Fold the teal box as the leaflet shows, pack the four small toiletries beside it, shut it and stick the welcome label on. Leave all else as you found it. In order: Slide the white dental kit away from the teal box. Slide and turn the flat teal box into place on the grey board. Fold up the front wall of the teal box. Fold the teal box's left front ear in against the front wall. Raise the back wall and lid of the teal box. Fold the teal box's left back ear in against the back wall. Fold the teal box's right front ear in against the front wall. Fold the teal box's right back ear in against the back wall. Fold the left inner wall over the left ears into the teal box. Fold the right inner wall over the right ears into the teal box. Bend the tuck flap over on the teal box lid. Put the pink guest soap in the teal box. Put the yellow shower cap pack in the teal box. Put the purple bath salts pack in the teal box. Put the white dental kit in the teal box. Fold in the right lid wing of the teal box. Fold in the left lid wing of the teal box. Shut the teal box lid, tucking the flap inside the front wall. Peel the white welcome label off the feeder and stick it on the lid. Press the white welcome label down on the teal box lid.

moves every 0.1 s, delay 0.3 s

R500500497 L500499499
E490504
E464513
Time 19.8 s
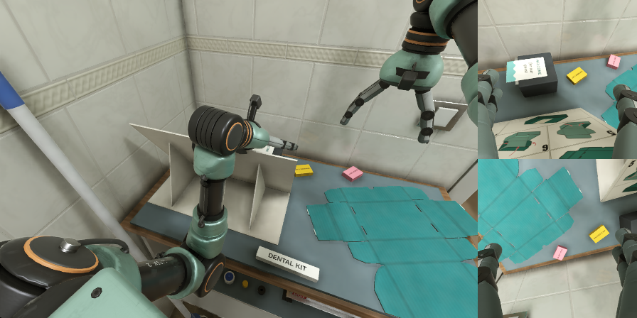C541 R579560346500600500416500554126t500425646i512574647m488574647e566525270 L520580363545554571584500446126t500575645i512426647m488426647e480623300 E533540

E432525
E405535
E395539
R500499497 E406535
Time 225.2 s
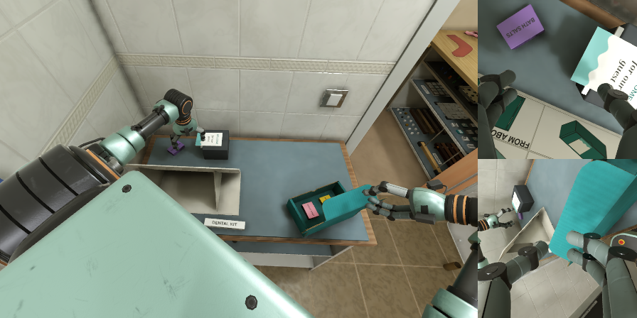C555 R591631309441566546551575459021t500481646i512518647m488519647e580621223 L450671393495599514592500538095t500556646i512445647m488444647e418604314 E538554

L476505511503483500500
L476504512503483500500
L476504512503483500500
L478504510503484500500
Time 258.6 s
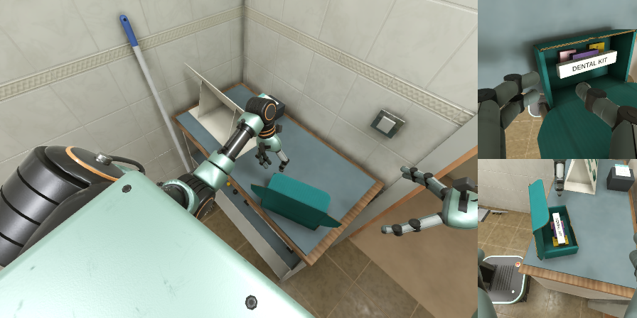C555 R597619303437560549559496581126t500410636i512588637m488589637e590618217 L534660355526594479574467442041t500530645i512472646m488472646e472621304 E538554

B501500526
hold
hold
hold
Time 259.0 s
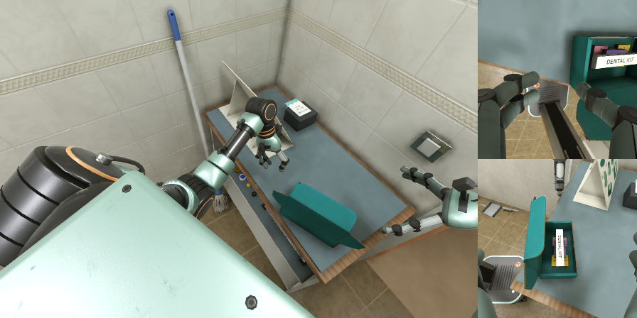C555 R597619303437560549559496581126t500410636i512588637m488589637e590618216 L534660355527594479574466442041t500530645i512472646m488472646e473621304 E538554

hold
hold
hold
R499500499 L499500499
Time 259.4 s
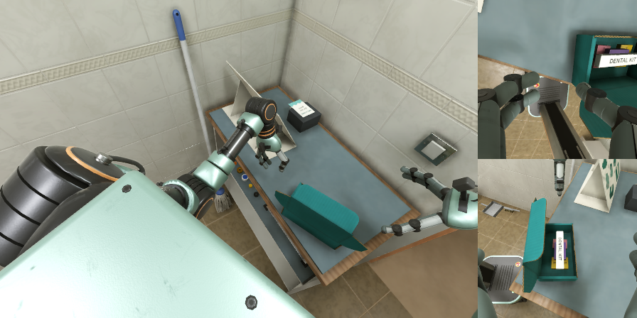C555 R597619303437560549559496581126t500410636i512588637m488589637e590618218 L534660355526594480574467442041t500530645i512472646m488472646e472621304 E538554

R499504499e500504501 L499504499e501504501
R499511499e500512502 L499511499e501512501
R499519499e500519502 L499519499e501519501
R500524499e500522500 L500524499e501521500
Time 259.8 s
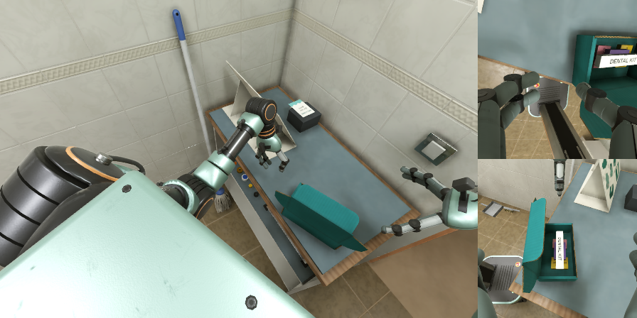C555 R597619303437560549559496581126t500410636i512588637m488589637e590618217 L534661355526594479574467442041t500530645i512472646m488472646e472621304 E538554

R499525499e499522500 L500525499e501521500
R499523499e499521501 L499523499e501521500
R499519499e500520502 L499519499e501520501
R499519499e501520502 L499519499e501520501
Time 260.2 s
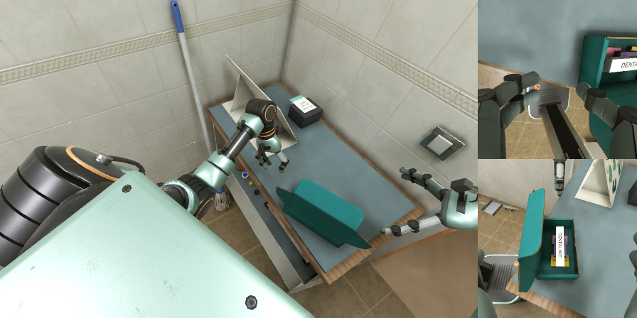C555 R597621303437560549559496581126t500410636i512588637m488589637e589617217 L534662355526594479574467442041t500530645i512472646m488472646e472620304 E538554

R499519499e501520502 L499519499e501520501
R500518499e501520502 L499518499e501520502
R500513499e503518503 L499513500e502519503
L500505500
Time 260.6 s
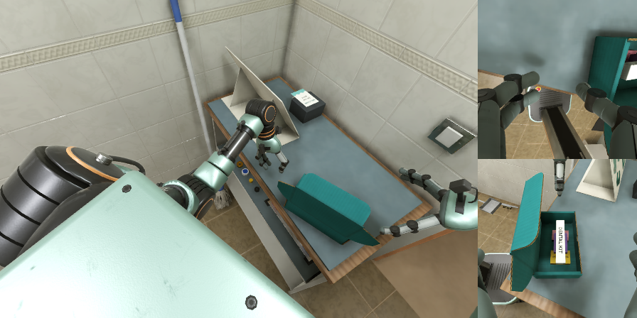C555 R597621303437560549559496581126t500410636i512588637m488589637e589619217 L534662355526594479574467442041t500530645i512472646m488472646e472622304 E538554

R499500499
hold
hold
hold
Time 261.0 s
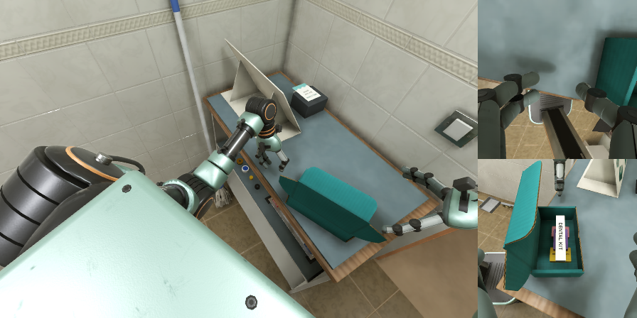C555 R597619303437560549559496581126t500410636i512588637m488589637e590618217 L534660355526594479574467442041t500530645i512472646m488472646e472621304 E538554

R499506493500500501500 L494495495501506497500
R498513486 L488491492503513494500
R497516482500501502500 L485489490504515493500
R497515482 L486489489503515493500
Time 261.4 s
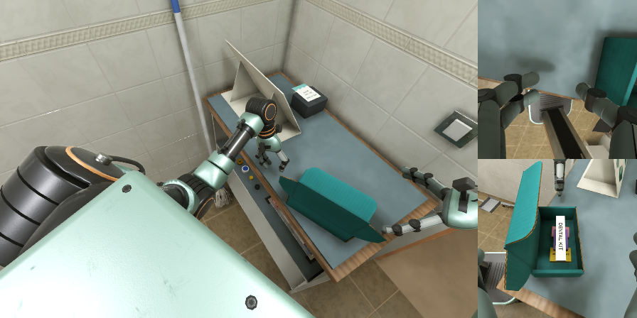C555 R597619303437560549559496581126t500410636i512588637m488589637e590618218 L534660355527594479573466441041t500530645i512472646m488472646e472621304 E538554

R499517484500500502500 L487489489503515493500
R500518488500500502500 L487490490503515494500
R502520492 L488490490503515494500
R503521495500501501500 L489490489503515493500
